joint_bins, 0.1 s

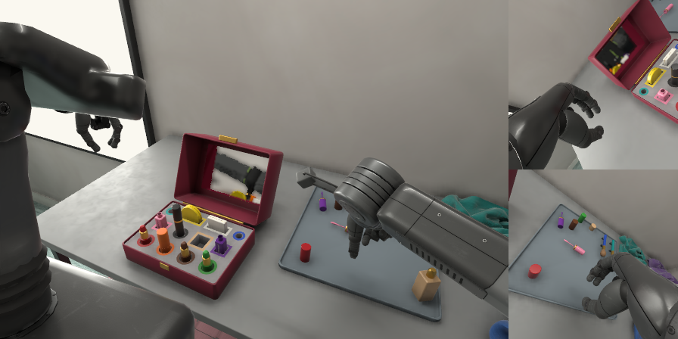R joints 136 72 -109 130 71 -82 73, 465 -298 119, 0 0 -100, 97 -26 0, 28, tips 15 25 124, 24 68 125, 7 68 125, -10 41 66, -22 39 60. L joints 120 71 -74 110 98 -82 16, 483 297 223, 0 0 -100, -89 45 0, 21, tips 15 -29 124, 24 -65 125, 6 -65 126, -10 -40 66, -22 -39 60. Torso joints 144. Base. Camera -7 -254 559, 80 29 -53, 34 -94 0

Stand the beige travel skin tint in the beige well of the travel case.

126 137 129 120 126 130 115 74 128 128 128 128 128 128 128 128 128 128 128 128 128 128 128 128 128 128 128 128 128 128 56 128 128 128 128 128 128 128 128 128 128 128 128 128 128 128 128 128 128 128
